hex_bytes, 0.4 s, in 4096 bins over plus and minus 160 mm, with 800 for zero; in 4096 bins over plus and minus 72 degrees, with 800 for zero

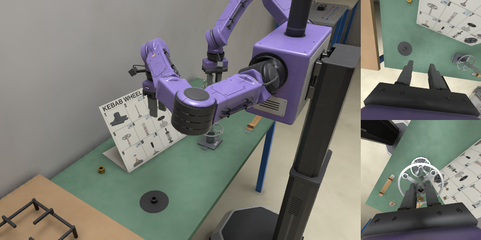R 139 565 1125, 0 100 0, -96 0 -27, 25. L -80 537 886, -1 100 0, 56 1 83, 40. Base. Camera 865, 0 55 84, 100 0 0

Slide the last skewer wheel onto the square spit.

7FE80287A800800800FF5800800800800800800925800800800
